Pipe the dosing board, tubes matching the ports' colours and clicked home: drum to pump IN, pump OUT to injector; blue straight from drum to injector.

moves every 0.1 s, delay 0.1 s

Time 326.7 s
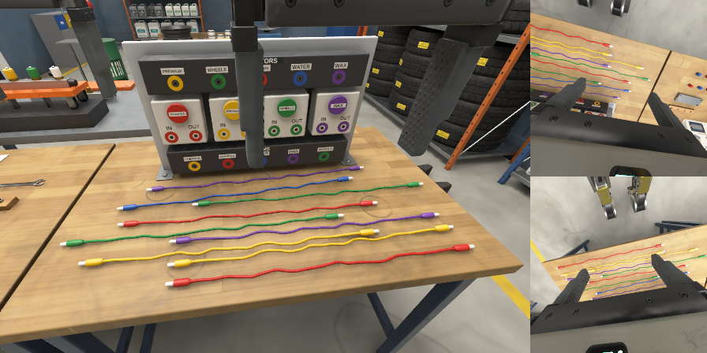C538 R513525287500600500401500487110e584484285 L439525316500600500401500486110e401483257 E493538

hold
B500500496
B500500485
B500500470
R501500500 B500500455
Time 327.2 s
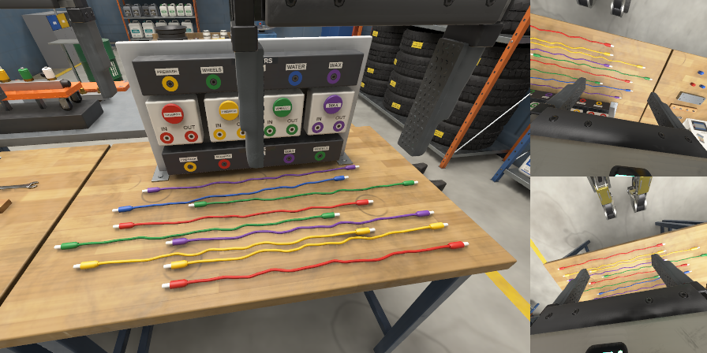C538 R513525287500600500401500487110e584484285 L439525316500600500401500486110e401484257 E493538

L502500501 B500500443
R501500500 B500500435
B500500429
B500500426
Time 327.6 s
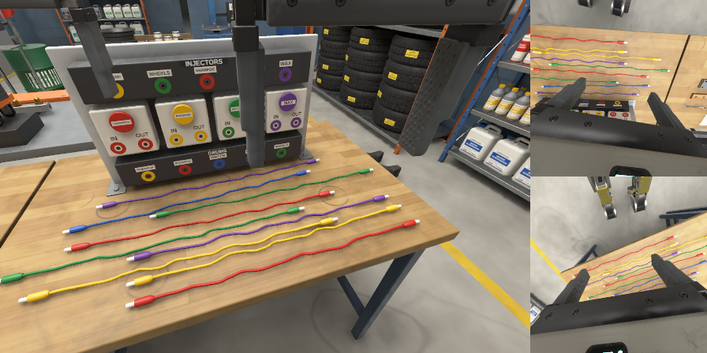C538 R513525287500600500401500487110e584484285 L440525317500600500401500487110e401483257 E493538

B500500427
B500500432
B500500440
B500500450
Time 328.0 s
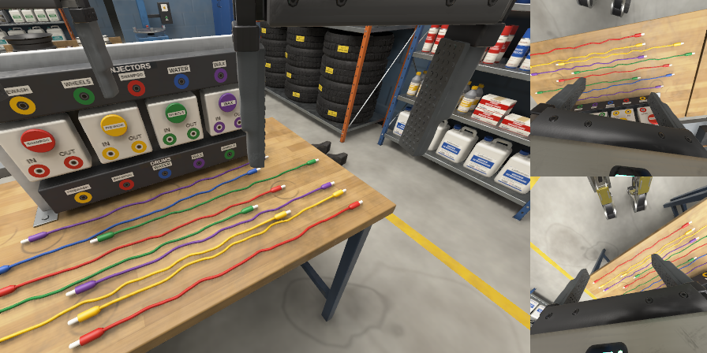C538 R513525287500600500401500487110e584484285 L440525317500600500401500486110e401483257 E492538

B500500463
B500500478
R499500500 L499500499 B502500492
L498500499 B511500499
